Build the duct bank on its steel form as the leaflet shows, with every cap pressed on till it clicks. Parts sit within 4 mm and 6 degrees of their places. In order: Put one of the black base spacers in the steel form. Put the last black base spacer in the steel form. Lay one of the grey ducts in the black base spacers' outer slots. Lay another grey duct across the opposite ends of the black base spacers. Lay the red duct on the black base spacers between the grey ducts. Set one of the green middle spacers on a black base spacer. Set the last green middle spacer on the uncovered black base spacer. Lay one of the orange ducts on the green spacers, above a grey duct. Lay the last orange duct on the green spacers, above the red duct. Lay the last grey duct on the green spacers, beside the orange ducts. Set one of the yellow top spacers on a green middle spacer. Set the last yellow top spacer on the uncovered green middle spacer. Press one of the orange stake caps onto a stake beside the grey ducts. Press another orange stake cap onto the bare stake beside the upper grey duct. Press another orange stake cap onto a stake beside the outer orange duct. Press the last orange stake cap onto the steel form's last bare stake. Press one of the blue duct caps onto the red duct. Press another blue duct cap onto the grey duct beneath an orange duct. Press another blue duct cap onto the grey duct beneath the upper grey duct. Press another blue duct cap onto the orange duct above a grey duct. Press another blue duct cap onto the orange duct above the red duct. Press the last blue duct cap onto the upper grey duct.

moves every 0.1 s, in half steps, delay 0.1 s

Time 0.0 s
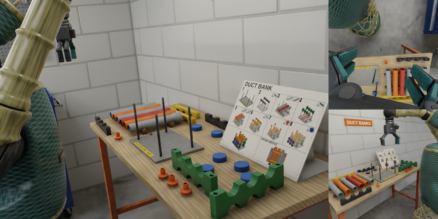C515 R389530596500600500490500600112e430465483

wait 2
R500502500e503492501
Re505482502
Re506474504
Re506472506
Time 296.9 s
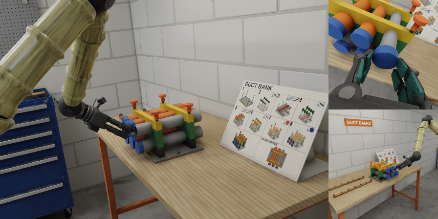C515 R447602543569562536548498412054e458476455

R503512503
R500504500
hold
hold
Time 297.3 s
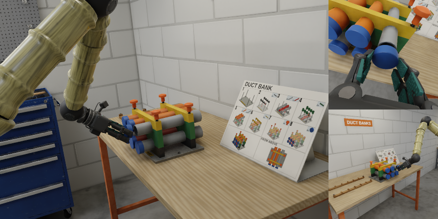C515 R448604543571562535544500410054e458479460

R501500504
R506500504
R508500506
R510498505
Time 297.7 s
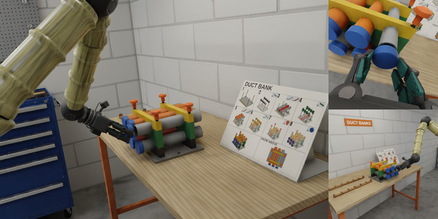C515 R449604544571562535545500410054e458479460

R513498506
R515500506500502500500
R513500506
R508500506
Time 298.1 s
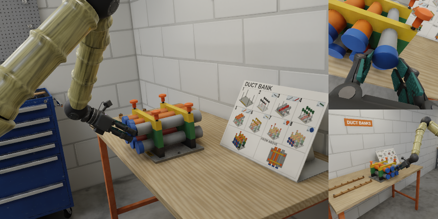C515 R452604545571562534544500410054e459480459

R503502503
R500504500
R501504502504498492500
R503506503507498483500
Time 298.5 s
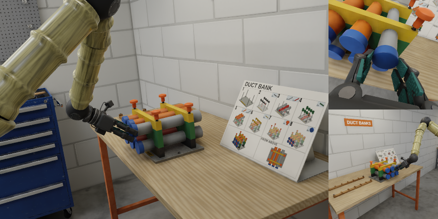C515 R453605546572560535544500410054e459481460

R506506504510500480500
R506506504510500480500
R508506504506500487500
R508504504
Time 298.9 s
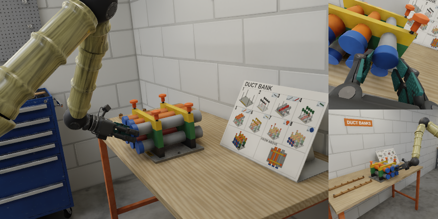C515 R454606546579547539544499410054e455483468

R505504502
hold
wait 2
R501500502
R503498501
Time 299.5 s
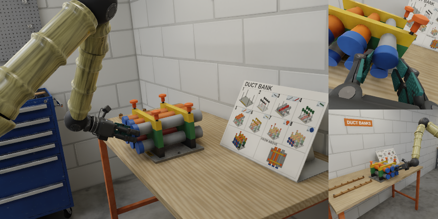C515 R455606547580547539544500410054e455483468

R505500502
R510500505
R510500505
R508500506500500500510
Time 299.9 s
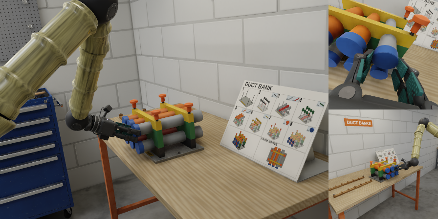C515 R456606547579547539544499410054e456483467

R505500502500500500509
hold
hold
R496498499
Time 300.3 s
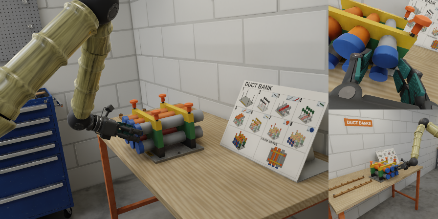C515 R457606548579547539544499410063e457483467

R483498493
R470500487
R468500486
R472500486500496500500
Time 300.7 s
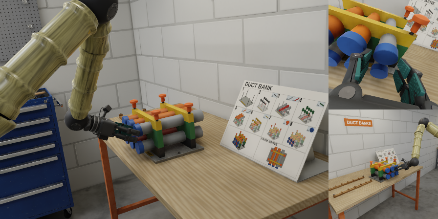C515 R453606546579547539544500410063e455483468

R482498483499482498500
R492496475501468497479
R507488470504452494500e538484419
R519484468505440490500
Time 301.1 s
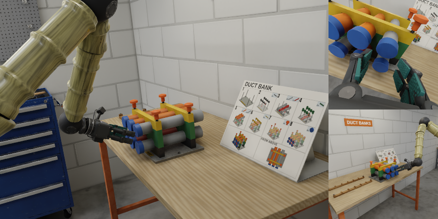C515 R450605542572546552559499419049e459480459

R524484471506438487500
R527484474508440487500
R530484477509442484500e570530353
R529484480513444483500e564542353
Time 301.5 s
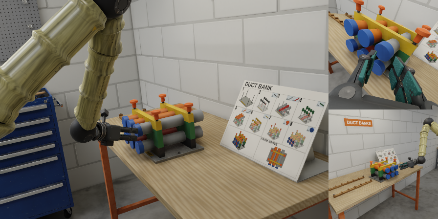C515 R455602536544537582589496454042e474483429

R528490488514452485500
R527494497512460485500
R520498504509472489500
R512500504506482494500
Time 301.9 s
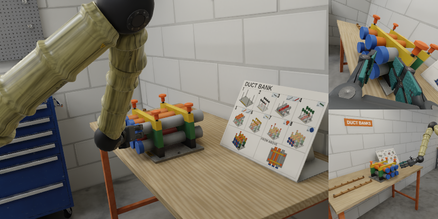C515 R461600534518525595598488484042e484495407

R504500505
hold
R498500501500498500500
hold
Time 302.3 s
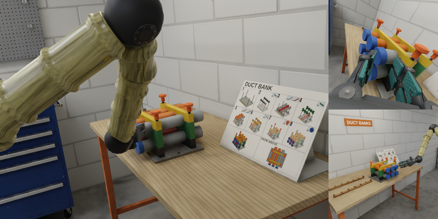C515 R462600534513523596599487490042e486497404

R500500500
hold
R501502510
R503502520500502500500
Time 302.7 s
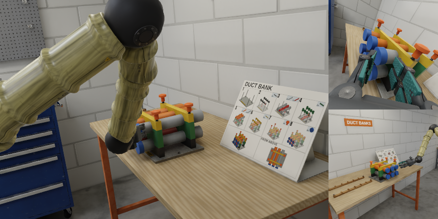C515 R462600535512523597599487490042e486498405

R505504526
R502504525
R500506523e498498532
R501506527500500500497
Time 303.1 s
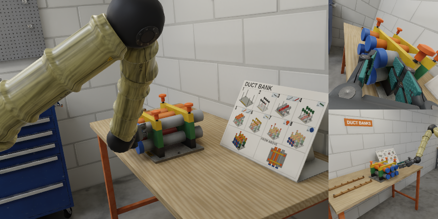C515 R462601540513523596599487490042e486498411

R499506528
R493504523
R493504515499504498493
R499504517501508497488
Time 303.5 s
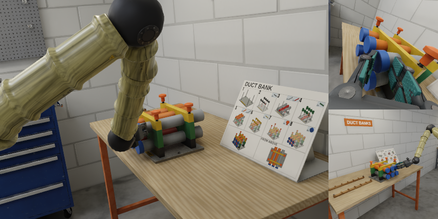C515 R463602544514523596598487489040e486498416

R499504522501510497500
R500506525499512498488
R503506527499514498500
R501506529499516498500e483490561
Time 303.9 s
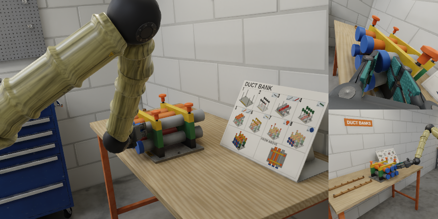C515 R463602544525520595596483478028e484496423

R499502504500500500500 B500500500
hold
hold
hold
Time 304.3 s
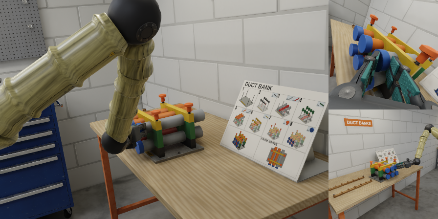C515 R463602544525520595596483478028e484497423

hold
R499500504
hold
R501498502498498501507
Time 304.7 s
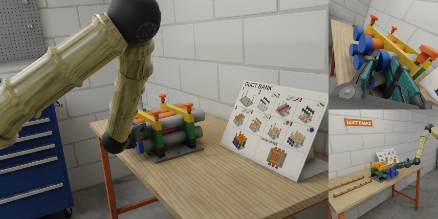C515 R463602544525520595596483478028e484497422

R503498501497492503500
R502498499495484504500
R494500496497486503500
R484500491
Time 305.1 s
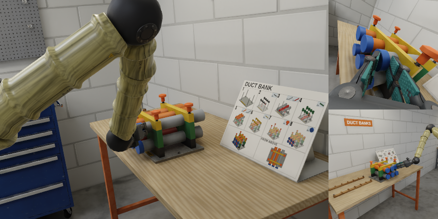C515 R464602543516523596598485487026e485498416

hold
R493498498500500500510
R499498498500500500508
R503500497
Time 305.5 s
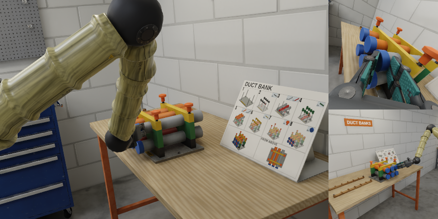C515 R462602542516523596598486487035e486498415

R501496485e497494486
R495492472
R491490461
R491490456500500500508
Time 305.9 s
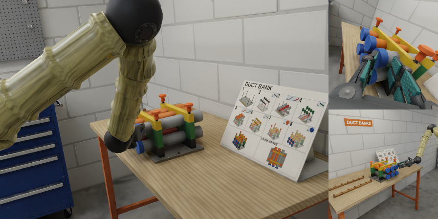C515 R461601537516523596598485487034e485497409

R496492470
R500498487498498501500
R504502505498496501500
R506502513500494500500e503504501
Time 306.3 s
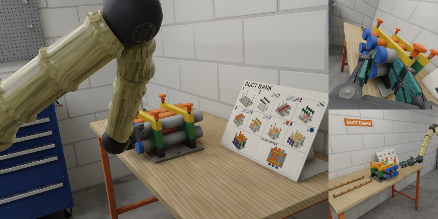C515 R461600533515523596598486489042e485497404

R504502511e503502503
hold
hold
hold
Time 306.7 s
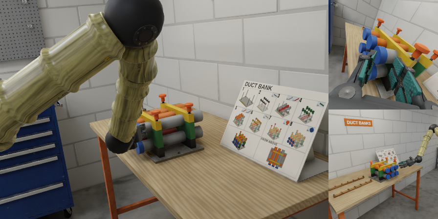C515 R462600534513523596599486490042e486497404

R500500513501500502500
R502502525501502502500
R503504527
R502504525
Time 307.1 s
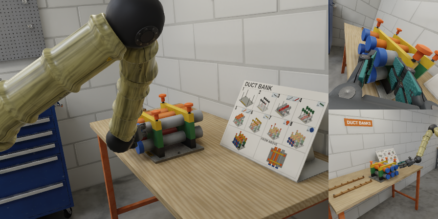C515 R462601538513523596599487489042e486498408

R500504525
R501506527500500500497e498502532
R496506527e498500532
R490506520500500500490e498498530
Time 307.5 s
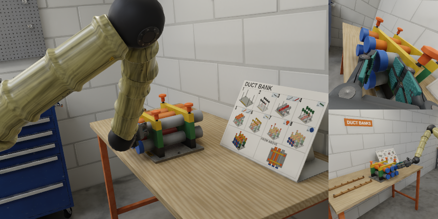C515 R463602544514523596599487489040e486498415

R494502515502506499500e495494534
R499502517501510497490
R499504522501512497500
R500504525501512497490
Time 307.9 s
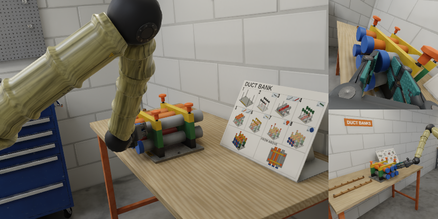C515 R463602544522521595597485481033e484497421

R503504528501514497500
R501506529501514496500
R499506528501508497500
R501504527500504500500
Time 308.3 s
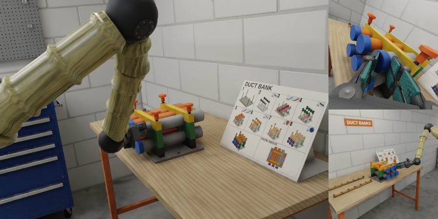C515 R463602545531520593594483472030e483496427

hold
hold
R500502513500498500507
R496500501498494501500e502498487
